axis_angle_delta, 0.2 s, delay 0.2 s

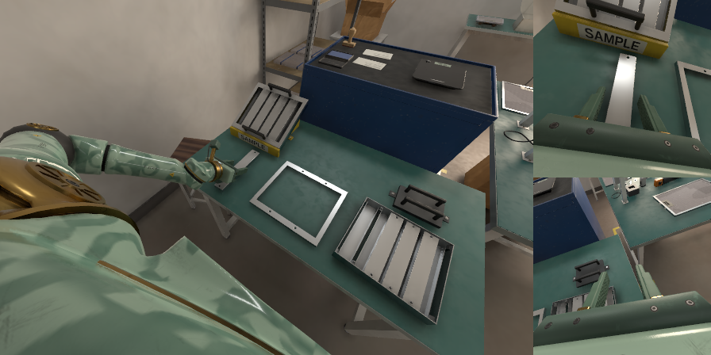R 527 -338 230, 80 -13 -58, -16 -99 0, 46. L 476 409 26, 80 0 -59, 0 -100 1, 56. Base. Head 35 52. Camera 145 43 573, 50 35 -79, 57 -82 0

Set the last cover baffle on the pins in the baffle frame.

right position: 0.0 0.0 0.0; gripper: 4.6
left position: -0.1 0.0 0.0; rotation: 0.59 -0.81 0.02 0.5; gripper: 2.7
base: 0.0 0.0 0.0
